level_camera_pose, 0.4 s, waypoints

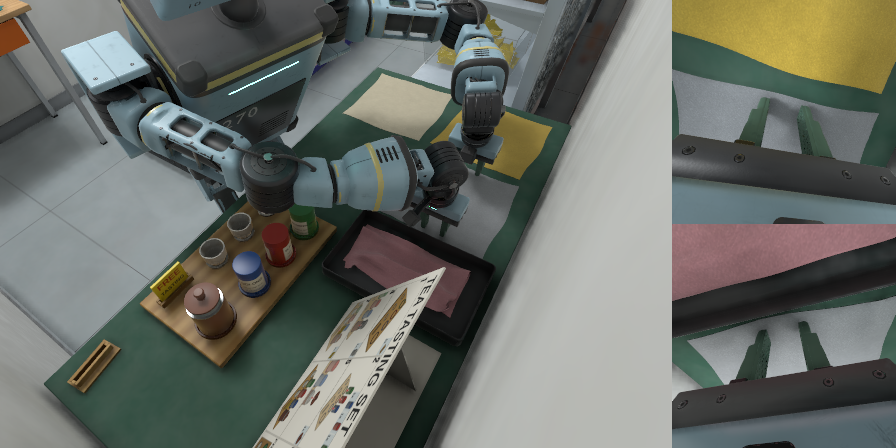R 191 709 547, 9 99 12, -83 1 56, 35. L 309 707 730, 15 97 20, 83 -1 -56, 34. Base. Camera 729, -3 78 62, 100 4 0
R548677387509599512417501556035 L577677433515597520583499444034 B500500500

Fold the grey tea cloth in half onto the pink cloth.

R548679387 L577678433
